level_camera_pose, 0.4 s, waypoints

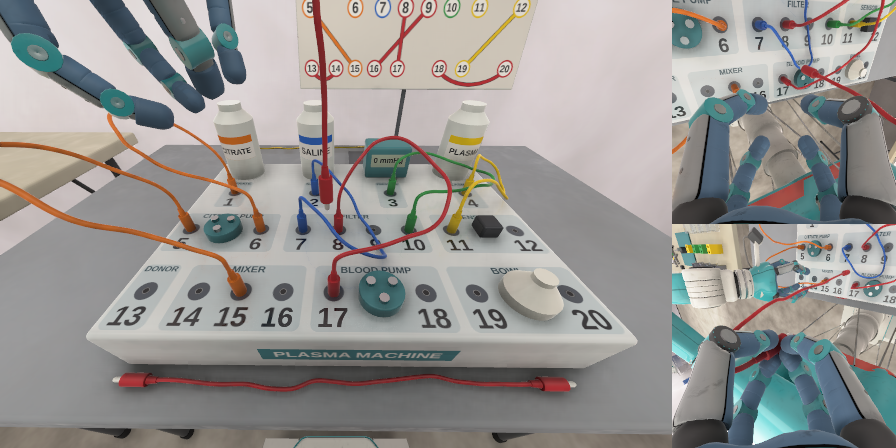R 59 -227 162, -62 78 1, 54 44 -71, 6, tips 0 -16 121, 6 0 123, 0 4 122, -13 0 121. L -92 27 167, 44 90 -1, 64 -30 70, 42, tips 0 28 123, 27 0 123, 0 -28 123, -27 0 123. Base. Head 0 41. Camera 1051, 0 66 75, 100 0 0
R515443291438578501554544429006t500500500i500500500m500500500r500500500 L477507292544590499564470570042t500500500i500500500m500500500r500500500 B500500500 E500500

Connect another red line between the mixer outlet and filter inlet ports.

R515443291438578501554544429000t501509495i480500486m500483488r512496494 L484515294551586501561463570042
